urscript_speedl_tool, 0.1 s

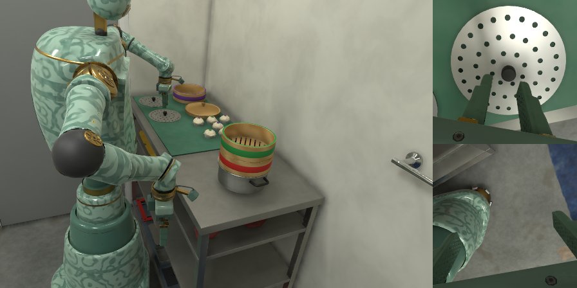R -94 686 718, -1 100 -1, 19 0 -98, 110. L -212 644 1598, 2 100 0, -6 0 -100, 30. Base. Camera 1579, 5 47 88, 99 -10 0

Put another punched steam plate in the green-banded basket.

speedl(in_tool([0.000, 0.000, 0.000, 0.00, 0.00, 0.00]), a=5) # right
rq_move(0) # right
speedl(in_tool([0.006, 0.016, 0.123, 0.00, 0.00, 0.00]), a=5) # left
rq_move(175) # left
set_base([0.000, 0.000, 0.00])
